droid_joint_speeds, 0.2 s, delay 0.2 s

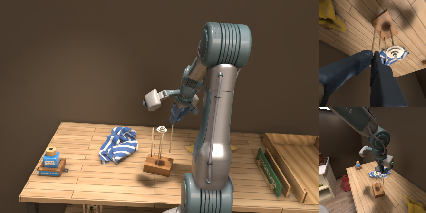R joints -1 5 123 19 31 -37, 516 53 259, 36 18 -92, -41 91 1, 3. Torso joints 261. Base. Camera -590 187 853, 90 -6 -44, -2 -100 8

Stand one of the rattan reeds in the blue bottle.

[-0.30, 0.36, -0.59, -0.10, 0.22, 0.10, 1.00, 0.000, 0.000, 0.000, 0.00]
